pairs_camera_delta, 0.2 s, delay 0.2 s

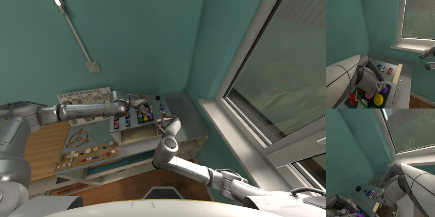R 16 58 642, -44 -24 87, 86 -38 33, 11, tips 15 31 134, 16 70 136, 7 47 80, -11 44 71. L -92 34 739, 42 76 50, -50 65 -57, 0, tips 17 -42 133, 18 -57 134, 7 -47 73, -11 -44 65. Base. Head 0 49. Camera 1637, 0 -66 -75

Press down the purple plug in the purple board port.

R: position x=+0 y=+0 z=-1 grip=+1 thumb thumb_x=+0 thumb_y=+0 thumb_z=+0 index index_x=+0 index_y=+0 index_z=+0 middle middle_x=+0 middle_y=+0 middle_z=+0 ring ring_x=+0 ring_y=+0 ring_z=+0 | L: position x=-4 y=+17 z=+15 thumb thumb_x=+0 thumb_y=-5 thumb_z=-1 index index_x=+1 index_y=+4 index_z=-1 middle middle_x=+0 middle_y=+0 middle_z=+0 ring ring_x=+0 ring_y=-1 ring_z=-1 | base forward=+0 left=+0 turn_left=+0.0 | head pan=-0.1 tilt=+0.0
